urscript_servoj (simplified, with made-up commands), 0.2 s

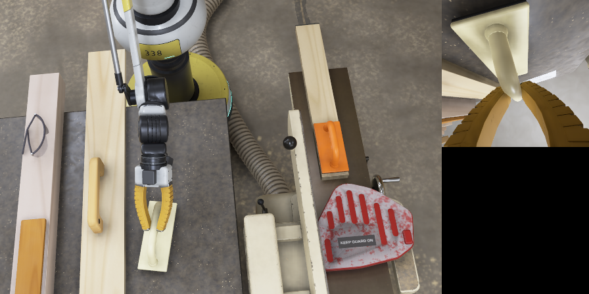R joints -2 44 138 -12 35 21, 832 -6 942, 82 -10 -56, 18 98 9, 17. Torso joints 78. Camera 1313 209 2349, -44 -2 -90, 7 100 -5
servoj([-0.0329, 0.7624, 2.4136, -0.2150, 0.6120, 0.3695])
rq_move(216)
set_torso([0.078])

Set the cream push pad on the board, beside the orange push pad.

servoj([-0.0555, 0.6904, 2.3706, -0.2466, 0.6147, 0.4080])
rq_move(232)
